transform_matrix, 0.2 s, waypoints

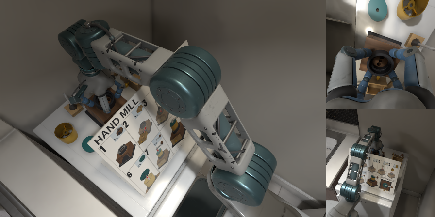R 693 -38 100, 0 0 -100, 85 -53 0, 71, tips 0 -45 157, 44 0 157, 0 44 158, -46 0 158. Base. Camera 335 161 696, 25 -42 -87, -82 -57 5
matrix: 0.530 0.848 0.001 0.693 0.848 -0.530 -0.002 -0.038 -0.001 0.002 -1.000 0.100; gripper: 0.071; thumb: 0.000 -0.045 0.157; index: 0.044 0.000 0.157; middle: 0.000 0.044 0.158; ring: -0.046 0.000 0.158
base: 0.000 0.000 0.000

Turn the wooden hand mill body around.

matrix: 0.526 0.851 -0.001 0.693 0.851 -0.526 -0.002 -0.038 -0.002 0.000 -1.000 0.100; gripper: 0.075; thumb: 0.000 -0.048 0.157; index: 0.047 0.000 0.157; middle: 0.000 0.046 0.157; ring: -0.048 0.000 0.158
